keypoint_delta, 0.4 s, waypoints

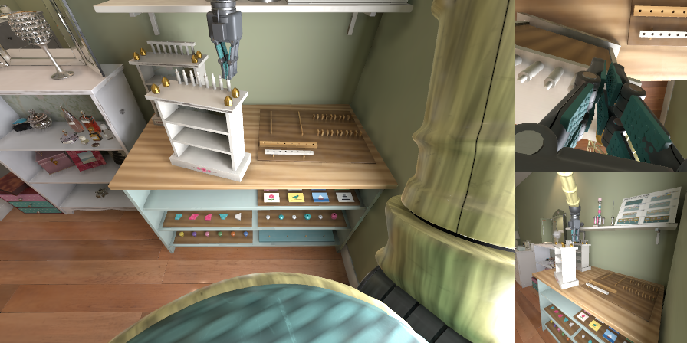R -87 251 668, 0 100 0, 95 0 -30, 5. Base. Camera 615, 0 73 69, 100 0 0

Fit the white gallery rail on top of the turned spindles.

R500498500489501503511501496 B500500501
